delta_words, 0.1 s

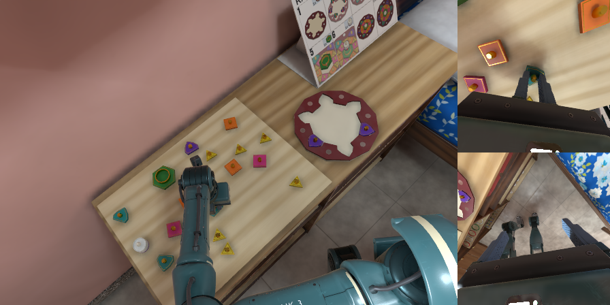R 603 615 382, 0 100 0, 100 0 8, 110. L -134 816 237, 1 100 1, 100 -1 7, 20. Base. Camera 1668, -10 89 44, 99 11 0

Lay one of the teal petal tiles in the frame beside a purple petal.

L right 0 close 12 B500500500
